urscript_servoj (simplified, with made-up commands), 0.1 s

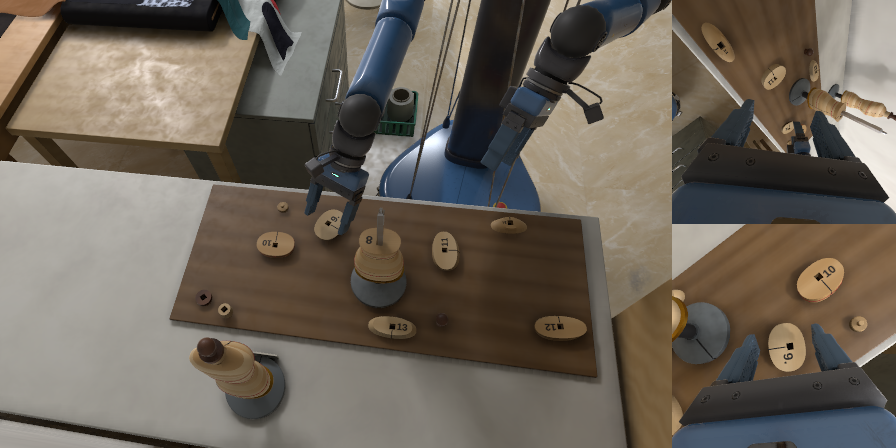R joints 1 7 81 -11 -54 -161, 597 -262 57, 55 -16 -82, -29 -96 0, 72. L joints -26 -8 121 -2 -74 -89, 475 29 204, 59 -25 -77, 69 -34 64, 79. Torso joints 803. Base. Camera 1021 -45 891, -44 -20 -88, -31 95 -6
right: servoj([0.0252, 0.1169, 1.4090, -0.1834, -0.9414, -2.8135])
right: rq_move(59)
left: servoj([-0.4600, -0.1330, 2.1164, -0.0384, -1.2940, -1.5602])
left: rq_move(41)
set_torso([0.803])
set_base([0.000, 0.000, 0.0000])

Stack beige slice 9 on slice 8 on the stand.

right: servoj([0.0207, 0.1303, 1.3281, -0.2057, -0.8759, -2.7848])
